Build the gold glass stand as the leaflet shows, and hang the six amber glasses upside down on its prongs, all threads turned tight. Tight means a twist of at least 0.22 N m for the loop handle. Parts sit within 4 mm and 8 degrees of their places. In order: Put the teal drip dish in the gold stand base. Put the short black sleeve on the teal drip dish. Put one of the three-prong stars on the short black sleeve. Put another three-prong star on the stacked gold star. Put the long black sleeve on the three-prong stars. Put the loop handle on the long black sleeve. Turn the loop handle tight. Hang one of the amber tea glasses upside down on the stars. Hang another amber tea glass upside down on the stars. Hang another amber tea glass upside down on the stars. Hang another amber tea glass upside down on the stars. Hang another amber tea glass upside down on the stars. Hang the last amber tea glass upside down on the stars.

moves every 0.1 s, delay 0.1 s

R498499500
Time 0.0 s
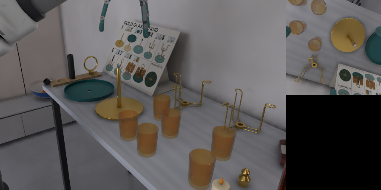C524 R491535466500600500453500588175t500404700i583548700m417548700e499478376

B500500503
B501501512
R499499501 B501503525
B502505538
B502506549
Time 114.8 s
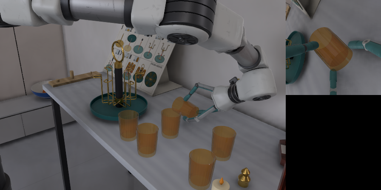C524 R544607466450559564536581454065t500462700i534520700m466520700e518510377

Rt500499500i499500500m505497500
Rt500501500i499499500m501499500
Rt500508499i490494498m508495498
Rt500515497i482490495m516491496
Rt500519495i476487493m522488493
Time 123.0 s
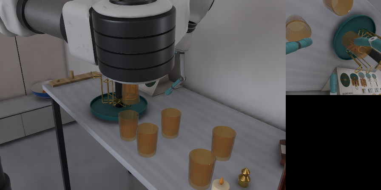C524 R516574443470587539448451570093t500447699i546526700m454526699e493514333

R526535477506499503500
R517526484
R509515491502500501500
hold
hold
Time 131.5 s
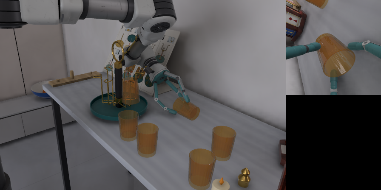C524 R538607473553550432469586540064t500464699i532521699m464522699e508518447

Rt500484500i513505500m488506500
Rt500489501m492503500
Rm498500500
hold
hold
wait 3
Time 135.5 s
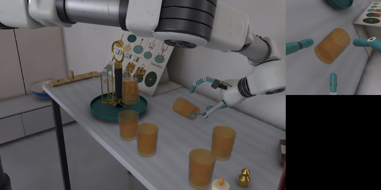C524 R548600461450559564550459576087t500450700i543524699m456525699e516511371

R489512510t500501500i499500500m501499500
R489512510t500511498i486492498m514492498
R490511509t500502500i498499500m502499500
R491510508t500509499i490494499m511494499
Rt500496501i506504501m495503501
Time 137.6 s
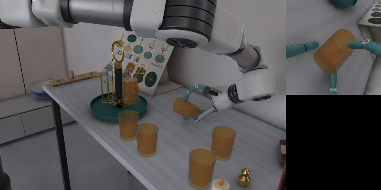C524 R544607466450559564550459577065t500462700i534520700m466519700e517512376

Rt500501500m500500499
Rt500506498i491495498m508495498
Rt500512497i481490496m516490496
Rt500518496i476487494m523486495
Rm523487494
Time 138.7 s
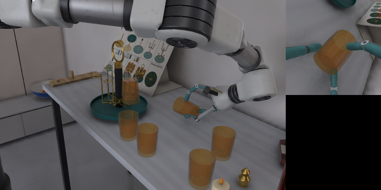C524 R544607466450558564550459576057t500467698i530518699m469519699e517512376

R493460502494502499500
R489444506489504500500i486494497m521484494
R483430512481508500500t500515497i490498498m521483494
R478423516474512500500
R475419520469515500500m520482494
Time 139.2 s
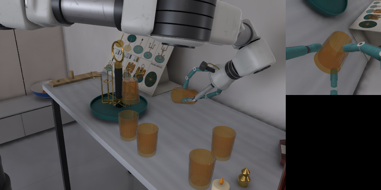C524 R541590468452566558554470579051t500468698i524514698m469520699e514510366

R473418522467517500500
R469420526465518499500m519481494
R463426530463520498500
R453440538462522496500
R443457545462524494500
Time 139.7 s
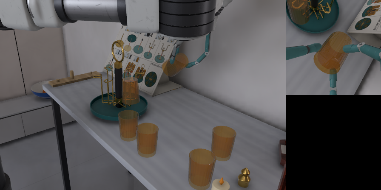C524 R530560477463588530572506570052t500468698i522515698m467518700e515506369

R435475550463524492500
R430488553464524491500t499515497i493497499
R429498554466524489500
R429506553467524488500
R433514546470522487500t499515497i494498499m520481493
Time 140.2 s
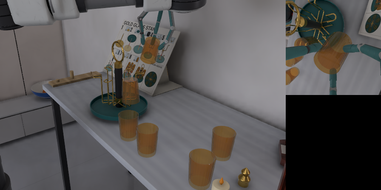C524 R503554497479597488592524530052t500468698i523515698m467518700e519498415

R439519537475519487500
R454520518483513490500
R471517501491508494500
R486511492e496474502
R495505492e498472496
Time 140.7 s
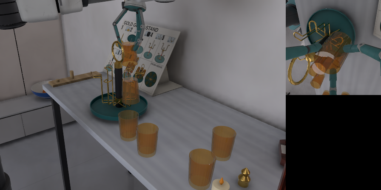C524 R486560504487594468598517508052t500468698i523515698m467518700e512497437

R498500496
Rt499515497i495499499m520480493
hold
hold
hold
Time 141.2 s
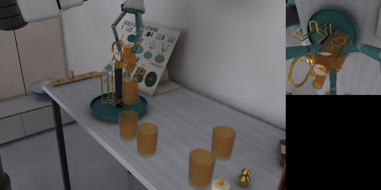C524 R486562503486594468598517507052t500468698i523515698m467518700e512490436

hold
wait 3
R499508498500500501500
R499518497
R499531497
R499538498500500501500
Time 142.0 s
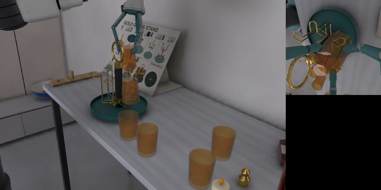C524 R486564503486594468598518507052t500468698i523515698m467518700e512491435

R499541499
R499540499
R499532499e500511503
R498522499e500509502
R498511499e500504501
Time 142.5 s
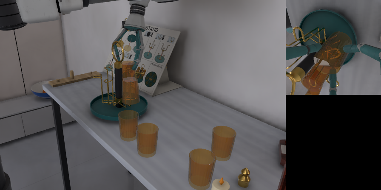C524 R486580502485593467598519507052t500468698i523515698m467518700e513498436

hold
hold
hold
hold
R499499500t499507498i498499499m510490497
R499499500t500501500i500500501m500500501
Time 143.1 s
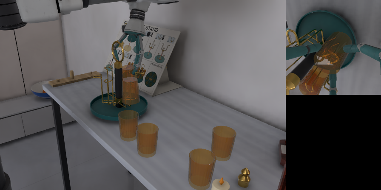C524 R486583502485593468598519507052t500468698i523515698m467518700e513499436

Rt500499500i501501500m499500500
Rt500498500i501501500m499500500
Rt500498500i502501499m499500499
Rt500497500i503501500m498501500
Rt500492501i512506501m494504500
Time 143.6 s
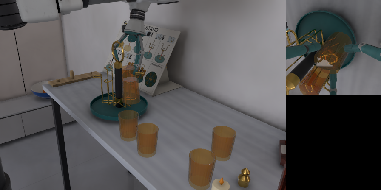C524 R486583502485593468598519507057t500465698i525516698m464520700e513499436

Rt500492501i512505501m495503500
Rm498501500
Rm502499500
Rt500499500
Ri501500500
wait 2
R499491500
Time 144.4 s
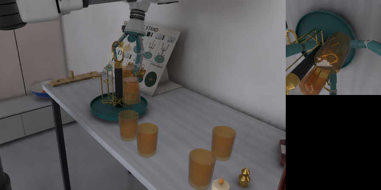C524 R486583502485593468598519507074t500456699i537521699m462522700e513499436

R499483501
R500471502
R501464502
R501464501
R500471501
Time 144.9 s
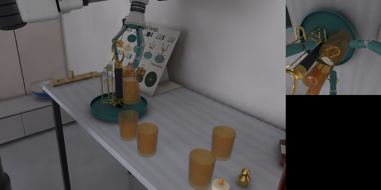C524 R487573503485593468598519507074t500456699i537521699m462522700e513495436

R499481501
R499490500
hold
hold
R499499499500499500500
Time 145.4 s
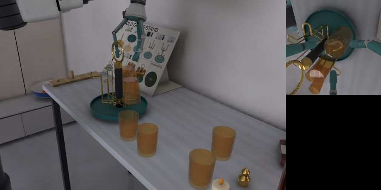C524 R487569503485593468598519507074t500456699i537521699m462522700e512494436

hold
hold
R499499499500500500500
R498497499
R498492499e500501500
R498485500e499500499
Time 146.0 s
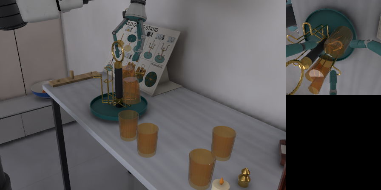C524 R487569503485593468598519508074t500456699i537521699m462522700e512494436

R499478500e499497499
R499472499e498494499
R498467499e497489499
R498465499e497486499
R498465499e497483500
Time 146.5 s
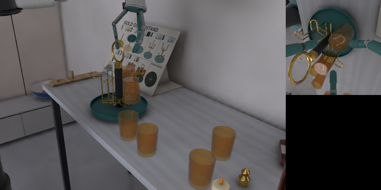C524 R487559503485593468598519508074t500456699i537521699m462522700e512492435

R499471499e497483499
R499471499e497482499
R499471500e497481500
R498470500e497480500
R498469500e497479500
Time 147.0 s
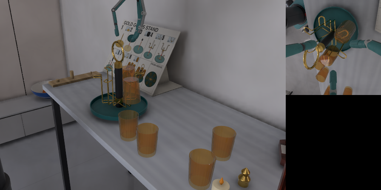C524 R487547503485593468598519508074t500456699i537521699m462522700e511484435

R498470500e498480500
R498469500e498480501
R499473499e498483500
R499472499e498483500
R499471499e498482500
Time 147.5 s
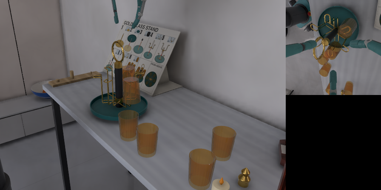C524 R487535503485593468598519508074t500456699i537521699m462522700e510476436

R498470499e498482501
R498471499e498483501
R498475499e498485501
R499481499
R499488499e499494501
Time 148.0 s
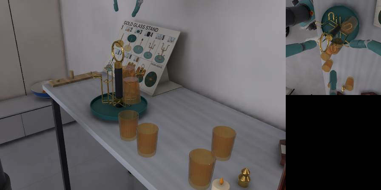C524 R487524503485593468598519508074t500456699i537521699m462522700e509469436

hold
hold
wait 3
R497498500
R496498501 B499499500
R496498502 B499497500
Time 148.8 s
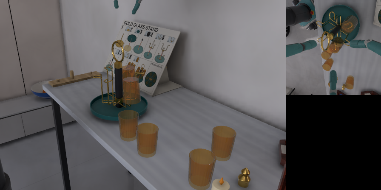C524 R487523503485593467598519508074t500456699i537521699m462522700e509467436

R495498502 B498496500
R495498503 B498495500
R494498504 B498495500
R493498505 B498494500
R492499506 B497493500
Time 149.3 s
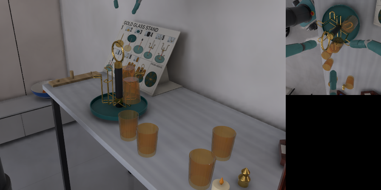C524 R487522503485593468598519508074t500456699i537521699m462522700e510467436

R491499507 B496492500
R490498507 B496491500
R489498508 B496490500
R488498510 B495489500
R488499510 B495489500
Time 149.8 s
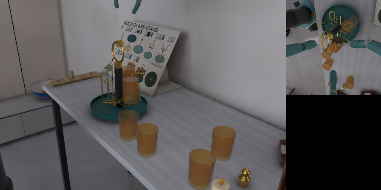C524 R487522503485593468598519508074t500456699i537521699m462522700e512467436

R487499510 B495489500
R486499511 B495488500
R486499513 B494487500
R485498513 B494486500
R485498513 B494486500
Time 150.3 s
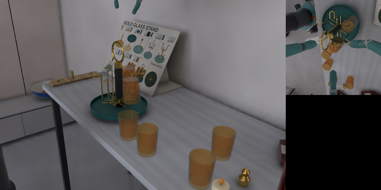C524 R487523503485593467598519508074t500456699i537521699m462522700e513467436

R485498514 B493485500
R484499514 B493485500
R483498514 B493484500
R483498514 B493484500
R483499516 B493484500
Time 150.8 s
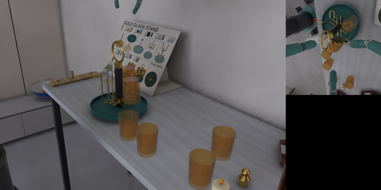C524 R488522502485593467598519508074t500456699i537521699m462522700e515467436

R483499515 B493484499
R482499516 B493484499
R482498516 B493484500
R482498516 B493484500
R482499516 B493483500
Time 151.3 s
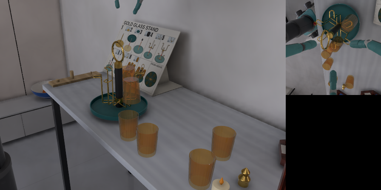C524 R488522502485593467598519508074t500456699i537521699m462522700e516467436

R482499515 B493483500
R482499515 B493483500
R483499515 B493484500
R482499515 B493484500
R483499515e483495515 B493485500
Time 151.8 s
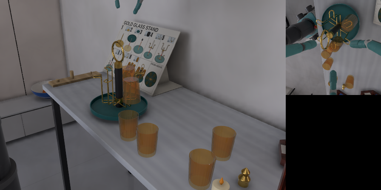C524 R488522502485593467598519508074t500456699i537521699m462522700e516467436

R483499515 B493485500
R484498514 B493485500
R484498514 B493486500
R485498513 B494486500
R485499512 B495487500
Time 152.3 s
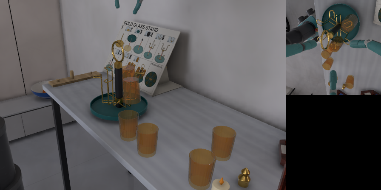C524 R488522502485593467598519508074t500456699i537521699m462522700e515465435

R485499512 B495487500
R486499511 B494488500
R486498511 B495488500
R488498510 B495489500
R489499510 B496490500
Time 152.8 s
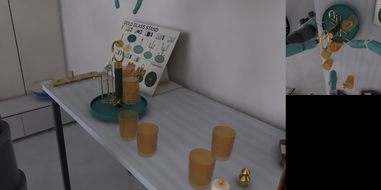C524 R488522502485593467598519508074t500456699i537521699m462522700e514464435

R490500509 B496491500
R489499507 B497492500
R490499506 B496493500
R491499505 B497494500
R492498505 B497494500
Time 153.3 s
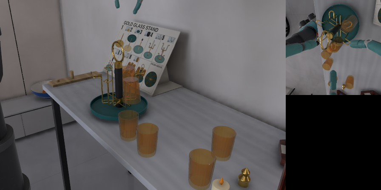C524 R488523503485593467598519508074t500456699i537521699m462522700e512464435

R494499504 B498495500
R495499503 B498496500
R496499502
B499498500
R496499501
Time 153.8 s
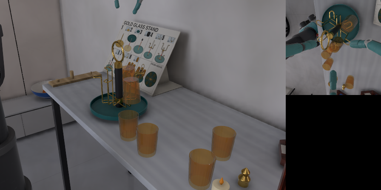C524 R488522503485593468598519508074t500456699i537521699m462522700e511463435

hold
hold
hold
R499504492502498501500t500496500i504502500m497502499e513502494
R501511484504497503500t500491500i509505500m492505499e530503484
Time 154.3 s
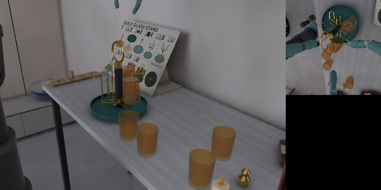C524 R487523503485593468598519508074t500456699i537521699m462522700e510463435

R503523471507494506500m493505500e551505470
R505533459509492510500t500495500e563512457
R505543447511489512500e570524442
R505548440513487514500e568532434
R505551436515486514500e562540427
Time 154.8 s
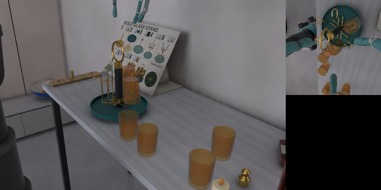C524 R488532493480595475595525518093t500447699i546526699m454527700e529466422

R505552436516485514500e553543423
R505553436516485514500
R505553436517485513500
R505553436517486513500
R505553436517486512500
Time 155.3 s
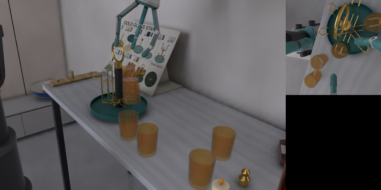C524 R490556466464593492581535546093t500447699i546526699m454527700e553484384

R505553437518486512500
R506553438518486511500
R506549442517488510500
R505544447516489508500
R503535458513492506500
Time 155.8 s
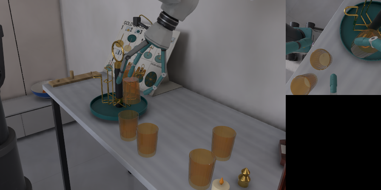C524 R492575445451587505567533567093t500447699i546526699m454527700e558489358

R502525470509494504500
R501514483
R500506492502498501500
hold
hold
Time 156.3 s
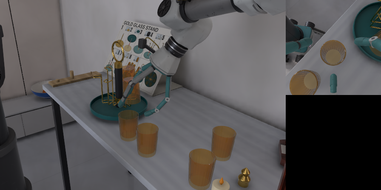C524 R493585433445583512559528576093t500447699i546526699m454527700e559488345

hold
hold
R497506500t500505500i495498500m504497500
R495513500e499504504
R494522500t500505500i495498500m504497500e498508506
R494527500t500505500i494496500m506497500e497510507
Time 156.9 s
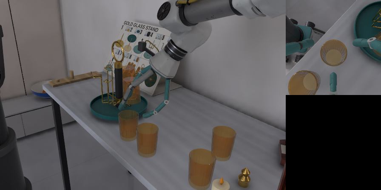C524 R492588433445583511559528576085t500451699i542525699m458524700e559489346

R494529501t500515498i481489498m519489497
R494528500t500501500i500500501m501500500
R494524500501501500500t500495501i506503501m494503501
R495521499t500492501i509507501m490506501
R496516498i499504500
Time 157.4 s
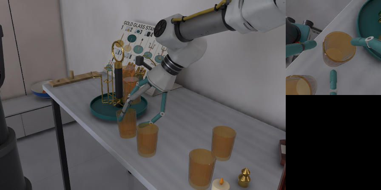C524 R490598434445583512559528576081t500455700i546522700m461522700e557494349

Ri491501500
Ri485498500
Ri481497500m501500500
Ri478496500
Ri475495500
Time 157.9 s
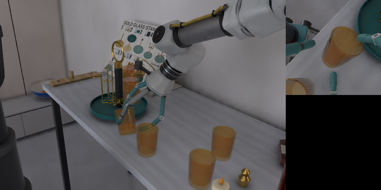C524 R489601435445582514559527576090t500453700i554527699m460524699e556496349

Ri473494499
Ri471494499
Ri469493498
R500503494t500495500i472496499m495502500
R501496493496499499500t500493500i474497499m494503500
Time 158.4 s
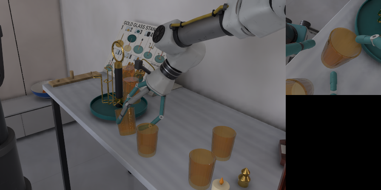C524 R489600435445582515559526576087t500453700i550526699m460524699e556495349

R503487492i474497499
R505475492495499498500i474496499
R505466493496499497500
R502465496504495491500i487499499
R496469499513490484500i510502501
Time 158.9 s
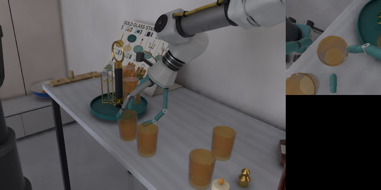C524 R492591433447584512558526577080t500447700i524524698m454526699e558490346

R489479499521485476500i519503501
R485488501526482471500i518503501
R482494502528480468500i511502500
R482496503529479467500
R481497504528479466500i502500500
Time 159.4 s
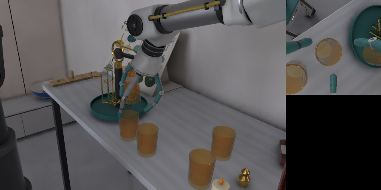C524 R490587434473592528542485589093t500447700i545527700m454526699e558491342

R482497504525480467500
R484497504521484471500e488529501
R488497503515488478500e490522502
R492498502510493485500
R496499501
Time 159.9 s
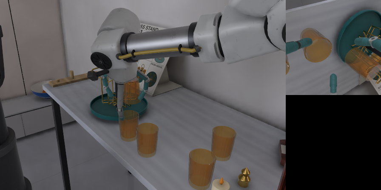C524 R486586437500586551507449586094t500447700i546527700m454526699e552504342

hold
hold
hold
R499499500
R500495498501503500500
R501492494501508500500
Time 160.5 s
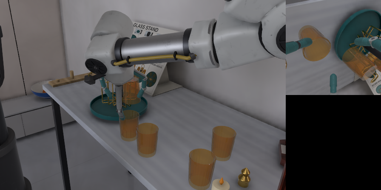C524 R486586437503584554503446584094t500447699i546527700m454526699e551506343

R501494489501517500500
R502497485502525500500
R501501484502526500500
R502501486503522500500
R501501491
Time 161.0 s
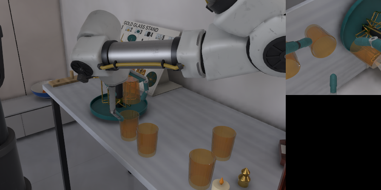C524 R488585433516583553524445580094t500446700i546527700m454526699e548512342

hold
hold
R499499499500501500500
hold
hold
R499506500t500505500i496498500m504497500e502496501
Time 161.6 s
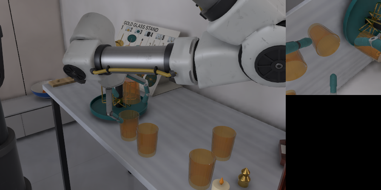C524 R488585431521583552531444577094t500446700i546527700m454526699e545516341

R499513501499500499500
R500522502499501499500t500505500i496498500m504498500
R500527503t500504500i495497500m505497500
R500528503t500516498i480488497m520489497
R500527503t500504500i496497500m505498500
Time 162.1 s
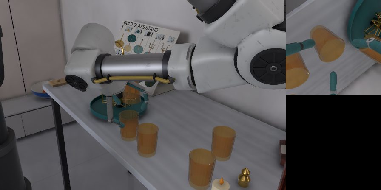C524 R489592432522583551531444577078t500454699i539523699m461522699e544517343

R501524503t500496501i505503501m495503501
R501520502
R500516501t500496500i507501501m494503500
Rm498501500
Ri495489500
